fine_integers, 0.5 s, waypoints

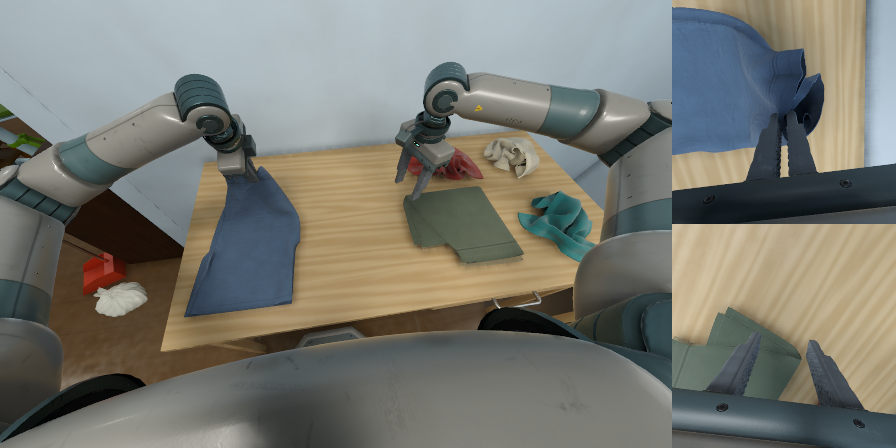R 513 -272 963, 0 0 -100, 94 33 0, 60. L 598 148 983, 32 0 -95, 95 0 32, 8. Base. Head -9 57. Camera 125 -11 1435, 53 -8 -84, -15 -99 0
51330,-27199,96327,18127,25631,-59,5976,59800,14844,98349,20436,20411,3383,824,0,0,0,-1515,10006

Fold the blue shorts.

51324,-27199,96338,18120,25625,-65,5976,59084,14885,98738,20309,20280,3578,540,-16,-2,1,-1512,10004
